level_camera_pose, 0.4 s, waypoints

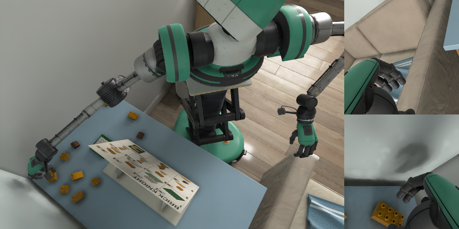R -613 1007 234, -1 100 0, -94 -1 -33, 46, tips 15 16 124, 23 77 125, 6 77 125, -10 40 66, -21 39 60. L 500 968 324, 0 99 -17, -9 17 98, 46, tips 15 -17 124, 21 -77 125, 4 -78 125, -12 -78 122, -27 -80 109. Base. Camera 1782, -4 89 46, 100 4 0
R347752308499600500406499467046t500500500i500500500m500500500r500500500l500500500 L625742331500599483491517598046t500500500i500500500m500500500r500500500l500500500 B500500500

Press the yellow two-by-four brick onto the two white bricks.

R347760310499600499406499466013t500513500i500488500m500487500l500499500 Lm500499500l500499500
